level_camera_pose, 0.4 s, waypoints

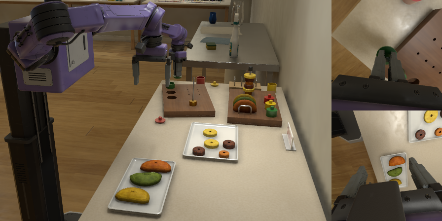R -44 386 1173, 0 100 0, 99 0 -17, 94. L 64 569 1861, 1 100 0, 51 0 -86, 13. Base. Camera 649, 0 39 92, 100 -1 0
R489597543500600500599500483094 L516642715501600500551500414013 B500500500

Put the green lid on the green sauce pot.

L507638696500600500551500414009
